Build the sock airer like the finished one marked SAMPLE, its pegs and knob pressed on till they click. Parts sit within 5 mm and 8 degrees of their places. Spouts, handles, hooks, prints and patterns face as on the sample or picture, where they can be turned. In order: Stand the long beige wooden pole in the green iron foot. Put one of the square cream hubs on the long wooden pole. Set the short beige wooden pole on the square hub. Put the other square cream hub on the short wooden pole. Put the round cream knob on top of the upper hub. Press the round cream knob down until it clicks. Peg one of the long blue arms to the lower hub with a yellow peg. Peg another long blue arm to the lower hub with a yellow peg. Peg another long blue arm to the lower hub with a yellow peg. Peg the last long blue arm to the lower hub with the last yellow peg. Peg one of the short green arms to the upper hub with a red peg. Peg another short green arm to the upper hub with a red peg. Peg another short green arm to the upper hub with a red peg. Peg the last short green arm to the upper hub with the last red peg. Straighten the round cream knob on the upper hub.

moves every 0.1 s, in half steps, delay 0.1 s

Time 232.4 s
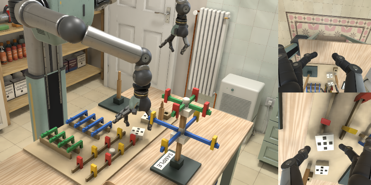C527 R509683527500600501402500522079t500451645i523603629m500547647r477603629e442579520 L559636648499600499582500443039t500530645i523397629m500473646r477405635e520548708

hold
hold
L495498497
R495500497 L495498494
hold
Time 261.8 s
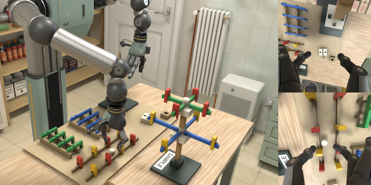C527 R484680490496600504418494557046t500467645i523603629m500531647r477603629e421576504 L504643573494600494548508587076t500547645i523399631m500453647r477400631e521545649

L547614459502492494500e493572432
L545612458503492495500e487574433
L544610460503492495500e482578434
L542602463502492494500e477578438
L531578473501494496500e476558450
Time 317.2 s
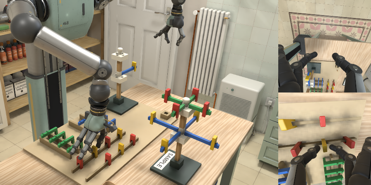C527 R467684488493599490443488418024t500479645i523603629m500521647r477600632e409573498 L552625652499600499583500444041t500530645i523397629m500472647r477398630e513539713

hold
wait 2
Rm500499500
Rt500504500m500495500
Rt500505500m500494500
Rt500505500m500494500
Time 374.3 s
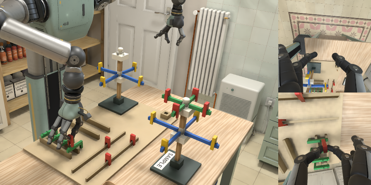C527 R444672488494599491443489418004t500489643i523578645m500511646r477581644e383568493 L552625652499600499582500443040t500530645i523399630m500472647r477400631e515545715

hold
R499504502497500501500
R499508504493500503500
R499512504
R499512502
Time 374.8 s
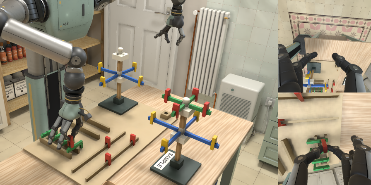C527 R444674488493599488443486419004t500489643i523577645m500511646r477579645e385568493 L552625652499600499582500443040t500530645i523399630m500472647r477400631e515545715

R497516501
R497520501
R497522501
R497524501
R497524501
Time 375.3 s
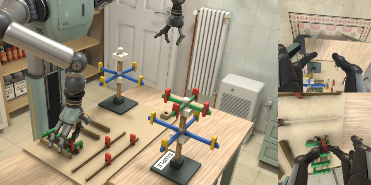C527 R444679488492599488443486419004t500490643i523577645m500511646r477579645e386570493 L552625652499600499582500443040t500530645i523399630m500472647r477400631e515545715

R497524501
R496528499t500536474r500499501e516508501
R495530497t500537472m500446447
hold
R494522498
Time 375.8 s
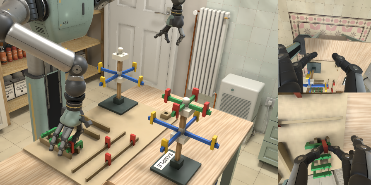C527 R444681488493599488443486419004t500491642i523577645m500512645r477578645e388571493 L552625652499600499582500443040t500530645i523399630m500472647r477400631e516545715

hold
hold
R495506497
R495488497
R495464497
R497442505501504498500
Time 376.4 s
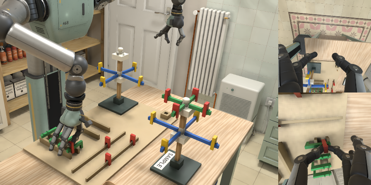C527 R444680487492599488444485419004t500491642i523577645m500512645r477578646e387570493 L553626652499600499582500443040t500530645i523399630m500472647r477400631e516545715

R505434528499520497500
R517432550499536494500
R526426569498550492500e517464507
R530420574501558491500e527442514
R532412580501564491500e533426520
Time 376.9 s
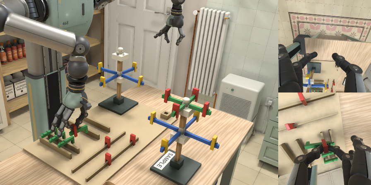C527 R449661499495599490421489439004t500491642i523577645m500512645r477578646e387560494 L552625652499600499582500443040t500530645i523399630m500472647r477400631e515545715

R530412581501566491500e535420526
R529412582503566492500e535422531
R531412582503564492500e532428534
R531414579505564493500e530434537
R531414579505566493500e528434541
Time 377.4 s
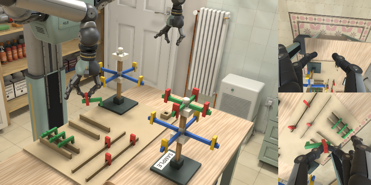C527 R457640519497600493401497489004t500491642i523577645m500512645r477578646e394543501 L552625652499600499582500443040t500530645i523399630m500472647r477400631e516545715

R532412580505566493500e527434545
R531412582505564493500e525436549
R531414579505564496500e524446546
R531416579507564497500e521444551
R531420582507564497500e523450552
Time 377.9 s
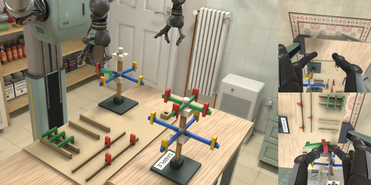C527 R467614543500600499415501553004t500491642i523577645m500512645r477578646e401522516 L552625652499600499582500443040t500530645i523399630m500472647r477400631e516545715

R533422586505568496500e529464546
R535436594507568497500e540480541
R539452599508566496500e551488542
R541472603508566498500e561496542
R542486609508566498500e572504544
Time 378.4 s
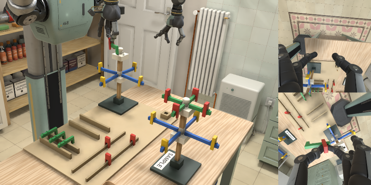C527 R476597566503600503457499590004t500491642i523577645m500512645r477578646e409516526 L552625652499600499582500443040t500530645i523399630m500472647r477400631e516545715

R544496613508566498500e575510549
R543500611510564500500e573514552
R541506610510566500500e572520554
R538514604510568500500e563518557
R527538577512564501500e548520540
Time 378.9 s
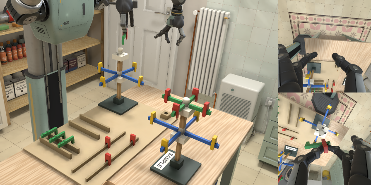C527 R490597600506599509524490597004t500491642i523577645m500512645r477578646e432519544 L552625652499600499582500443040t500530645i523399630m500472647r477400631e516545715

R512556542509554501500
R503558514507536500500
R497546501506518499500
R495524497
R496506499500502500500
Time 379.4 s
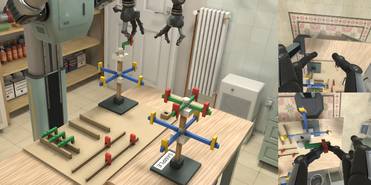C527 R494609609509599512556485581004t500491642i523577645m500512645r477578646e438525544 L552625652499600499582500443040t500530645i523399630m500472647r477400631e516545715

hold
hold
hold
hold
R496498495
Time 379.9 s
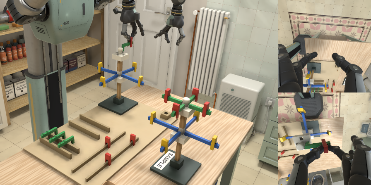C527 R494610609509599512557485581004t500491642i523577645m500512645r477578646e439526544 L552625652499600499582500443040t500530645i523399630m500472647r477400631e516545715

R495498494
hold
hold
R497502501501498498500
R497504501
